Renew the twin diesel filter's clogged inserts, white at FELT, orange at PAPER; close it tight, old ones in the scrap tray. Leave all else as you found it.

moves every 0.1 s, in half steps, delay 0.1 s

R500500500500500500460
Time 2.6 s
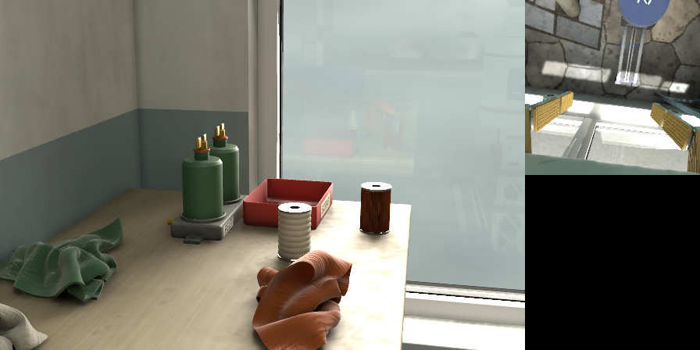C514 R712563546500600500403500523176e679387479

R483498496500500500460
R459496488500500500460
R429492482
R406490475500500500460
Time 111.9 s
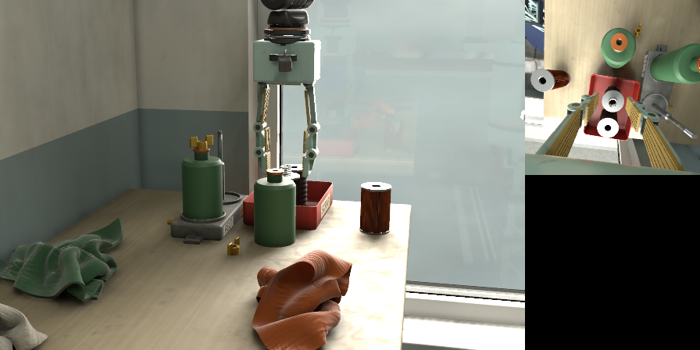C514 R513580594500600499403500523069e553392555

R502498499500500500460
R500500500500500500460
R498502501500500500473
hold
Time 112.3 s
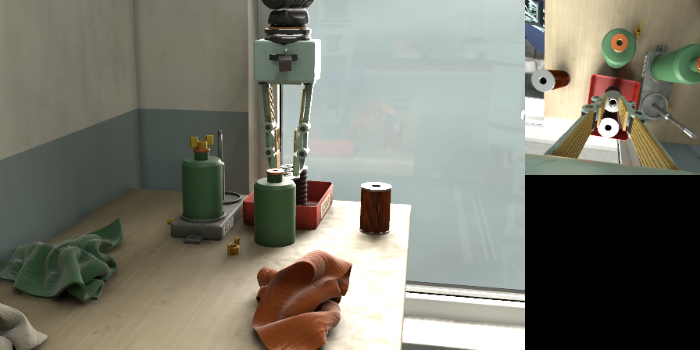C514 R513580594500600500403500523023e553392555

hold
hold
R502486499500500500495
R503464498
R519448493
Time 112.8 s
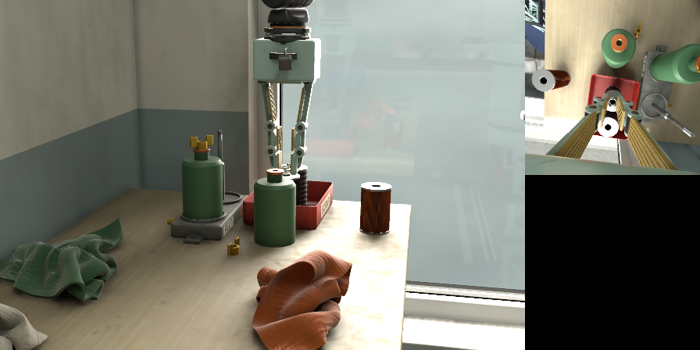C514 R513578594500600500403500523021e554391554

R541450483
R565468475
R584494465
R596516460
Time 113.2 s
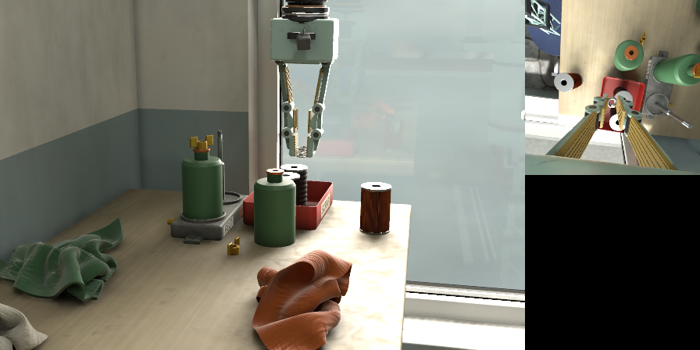C514 R523569590499600500403499523021e561381550

R600524460
R598522461
R592522462
R578520466
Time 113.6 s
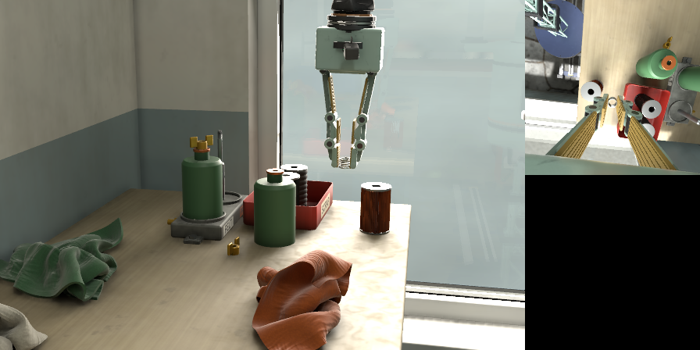C514 R543574582498600500403498523021e568378552

R558514475
R537508483
R520506490
R511504495
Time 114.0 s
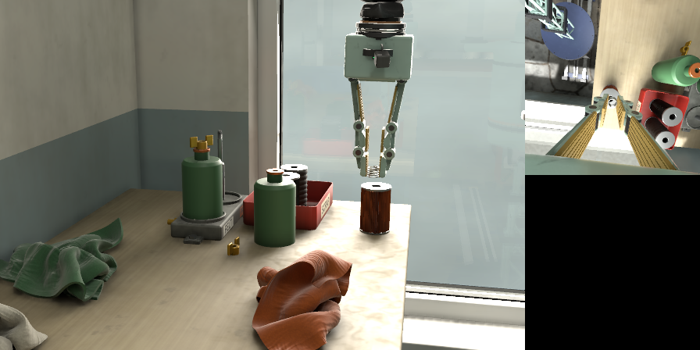C514 R554577577499600500403499523021e572377555

R506502498
hold
R502500499
hold
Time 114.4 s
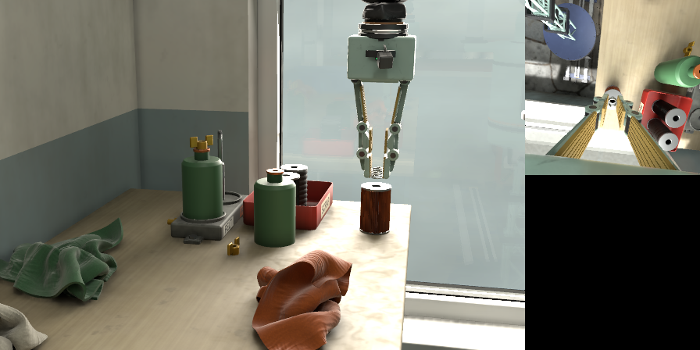C514 R555577576500600499403500523021e573378556

hold
hold
R499510503
R499520503
R499522503
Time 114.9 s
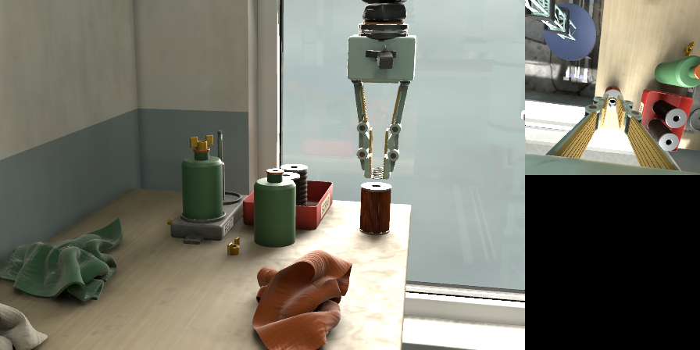C514 R556577576500600499403500523021e572378556

R498514501
R500504500
R500502500
hold
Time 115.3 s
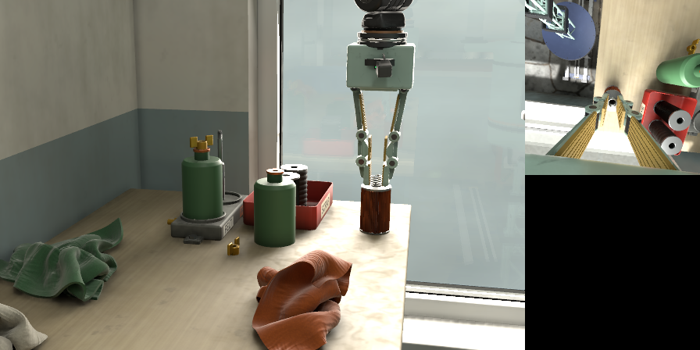C514 R555581577500600499403500523021e571381558

hold
R500500500500500500540
R500500500500500500540
R500500500500500500540
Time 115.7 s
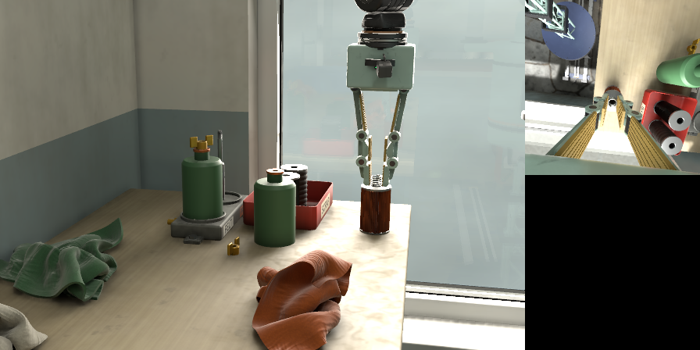C514 R555581577500600500403500523021e571381558

R500500500500500500540
R500500500500500500534
hold
hold
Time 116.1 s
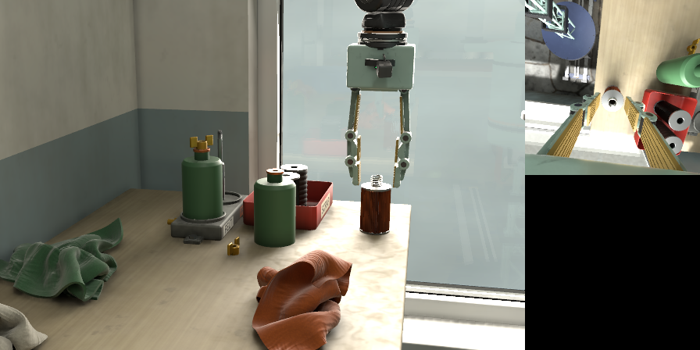C514 R555581577500600499403500523068e571381558

hold
R500504500500500500512
R500520500
R501536502
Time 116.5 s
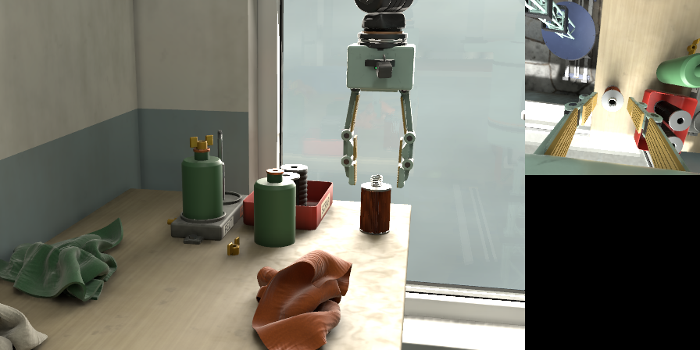C514 R555581577500600500403500523080e571381558

R501542502
R501534502
R500520500
hold
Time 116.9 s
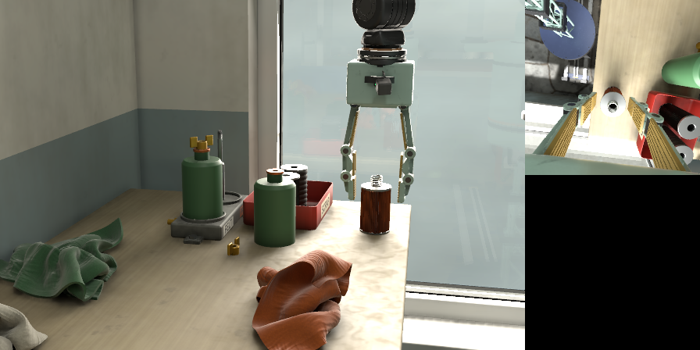C514 R556589577500600499403500523080e567387563

hold
hold
R500500500500500500473
hold
hold
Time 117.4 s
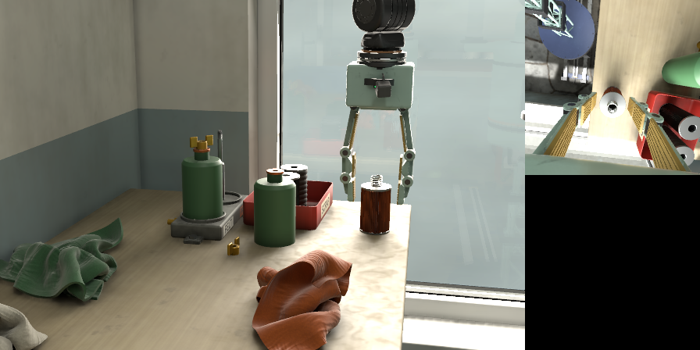C514 R555589577500600499403500523080e567388563

hold
hold
hold
R500496500
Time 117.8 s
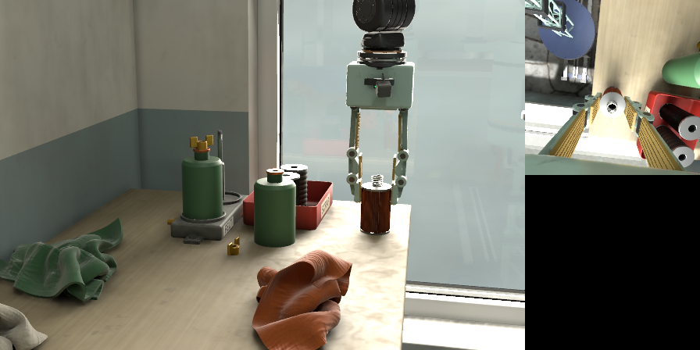C514 R556589577500600499403500523055e567388563

R497476502
R491454504
R465436513
R440430522
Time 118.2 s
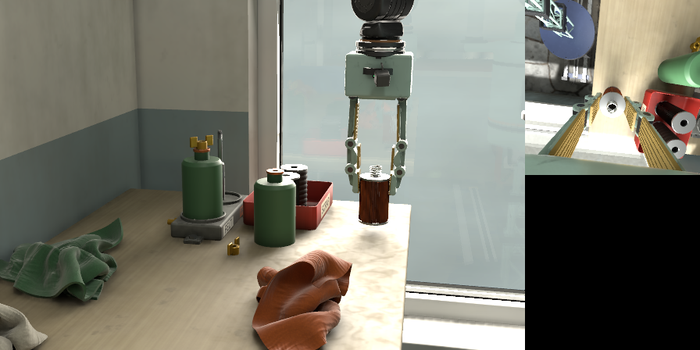C514 R554583578500600499403500523055e569384560

R424428530
R422430531
R420432530
R415436531
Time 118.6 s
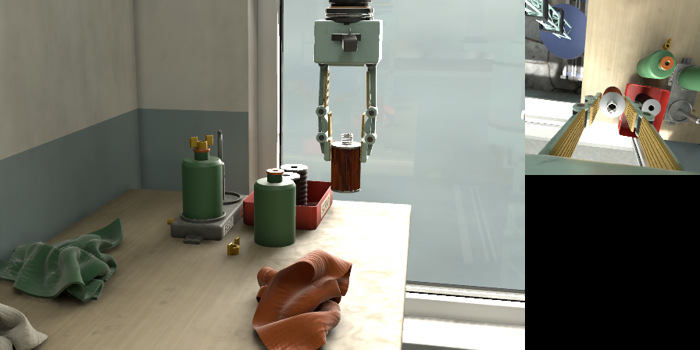C514 R539568584501600499403501523055e569376551

R412442533
R408452535
R407456536
R408454535
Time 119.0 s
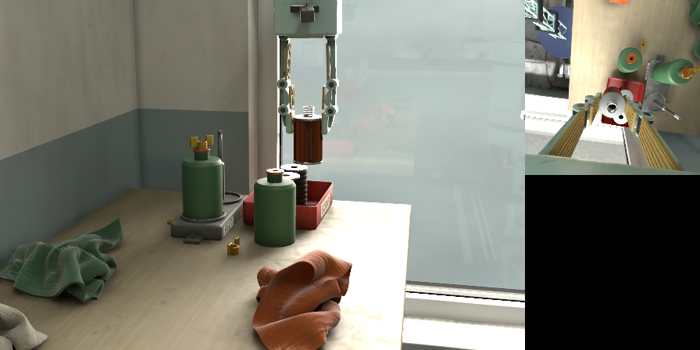C514 R521557590501600499403501523055e566374545

R407454536
R407456536
R406456534
R406458534
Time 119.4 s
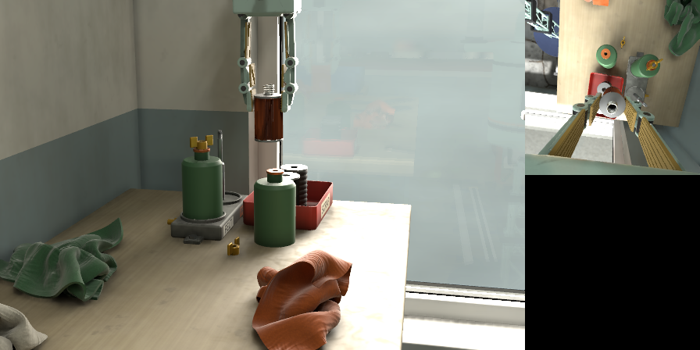C514 R502547598501600499403502523055e561376543

R408472535
R415488533
R434498526
R458500515
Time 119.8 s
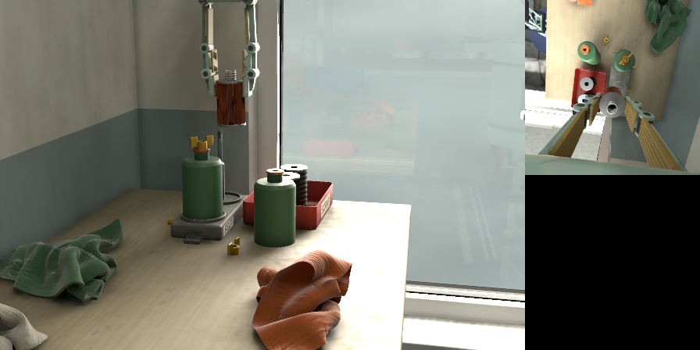C514 R483542605502600498403502523055e553383544

R479502509
hold
hold
hold
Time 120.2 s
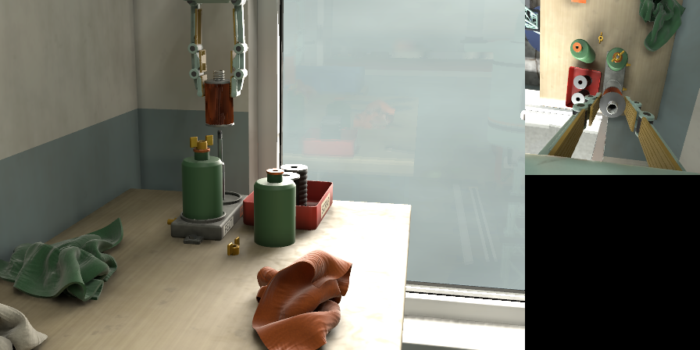C514 R479542606501600499403501523055e550387545

R502518499
R500540500
R501562502
R501568502
